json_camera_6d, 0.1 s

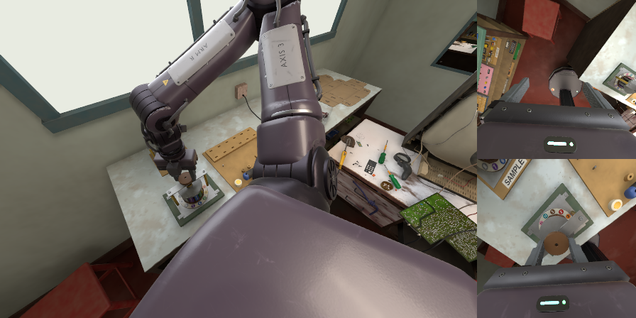R -183 63 548, 0 63 77, 100 0 1, 48. L -474 206 185, 0 64 77, 45 -69 57, 110. Base. Head -63 50. Camera 611, 0 -64 -77
{"right": {"position": [-0.183, 0.063, 0.548], "rotation": [-0.008, -0.775, 0.632, 1.000, -0.004, 0.008], "gripper": 0.048}, "left": {"position": [-0.474, 0.206, 0.185], "rotation": [-0.894, -0.346, 0.284, 0.448, -0.689, 0.570], "gripper": 0.110}, "base": [0.000, 0.000, 0.000], "head": [-1.106, 0.880]}

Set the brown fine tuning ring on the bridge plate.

{"right": {"position": [-0.183, 0.065, 0.551], "rotation": [-0.008, -0.774, 0.633, 1.000, -0.004, 0.008], "gripper": 0.042}, "left": {"position": [-0.474, 0.206, 0.185], "rotation": [-0.894, -0.347, 0.283, 0.448, -0.689, 0.570], "gripper": 0.110}, "base": [0.000, 0.000, 0.000], "head": [-1.105, 0.879]}
